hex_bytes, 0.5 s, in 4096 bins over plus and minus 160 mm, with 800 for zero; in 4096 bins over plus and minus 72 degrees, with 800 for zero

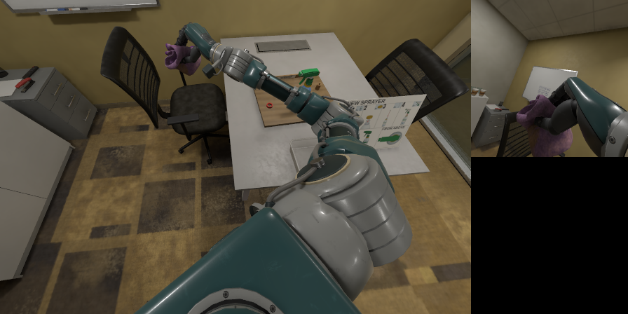R -186 312 564, -80 50 35, -32 -83 46, 19, tips 24 13 124, 21 48 125, 2 47 125, -13 47 121, -28 87 110. Base. Head -37 62. Camera 853, 0 88 47, 100 0 0

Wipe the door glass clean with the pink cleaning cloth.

9174B67B56FC7556D9F72800800800800800800800800800800800800800800800800800800800800
